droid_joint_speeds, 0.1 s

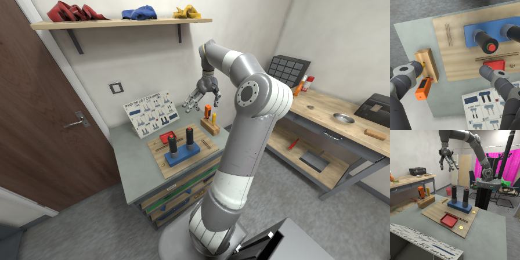R joints 77 29 59 77 -58 106 -128, 503 -343 1240, 0 0 -100, 27 96 0, 93, tips 0 -65 176, 30 125 157, 0 51 178, -30 125 157. Torso joints 782. Camera 7 107 1658, 59 -44 -68, -60 -80 0

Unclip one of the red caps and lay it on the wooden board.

[-0.04, -0.03, -0.05, 0.08, 0.08, -0.09, 0.46, 0.52, 0.000, 0.030, -0.002, 0.000, 0.000, 0.000, 0.000, -0.043, -0.064, 0.000, 0.000, 0.000, 0.000]
